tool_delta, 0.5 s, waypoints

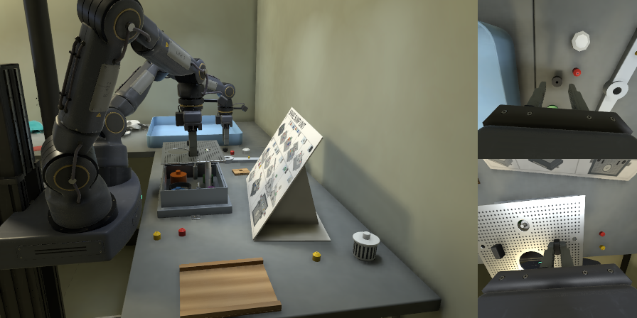R -128 282 963, 1 100 0, 18 0 -98, 11. L -56 397 1537, 0 100 0, 16 0 -99, 45. Base. Camera 451, 0 30 95, 100 -1 0

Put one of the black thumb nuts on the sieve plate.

R500500506499500500489 L500501526 B500500500
